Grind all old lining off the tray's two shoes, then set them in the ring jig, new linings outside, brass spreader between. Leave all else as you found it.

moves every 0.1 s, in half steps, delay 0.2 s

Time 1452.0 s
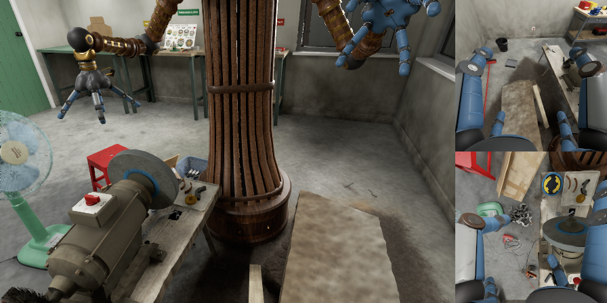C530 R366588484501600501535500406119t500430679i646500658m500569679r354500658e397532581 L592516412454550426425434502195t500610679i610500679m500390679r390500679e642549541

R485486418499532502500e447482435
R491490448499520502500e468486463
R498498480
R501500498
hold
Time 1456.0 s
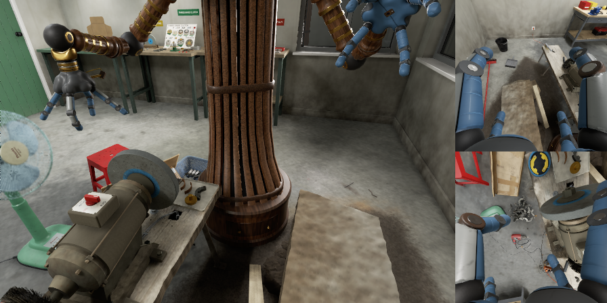C530 R362585468500600500513500401119t500430679i646500658m500569679r354500658e386530567 L592516412454550426425434502195t500610679i610500679m500390679r390500679e642549541

hold
hold
hold
hold
hold
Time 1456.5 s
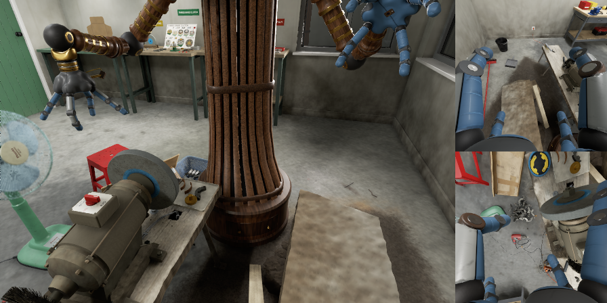C530 R362585468500600500513500401119t500430679i646500658m500569679r354500658e386530567 L592516412454550426425434502195t500610679i610500679m500390679r390500679e642549541

hold
hold
B499501500
B493506500
B484515501
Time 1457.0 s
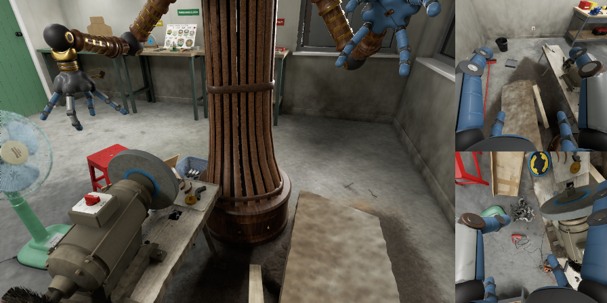C530 R363585468500600500513500401119t500430679i646500658m500569679r354500658e386530567 L592516412454550426425434502195t500610679i610500679m500390679r390500679e643549541

B474525501
B466533501
B459540502
B455543503
B456543502
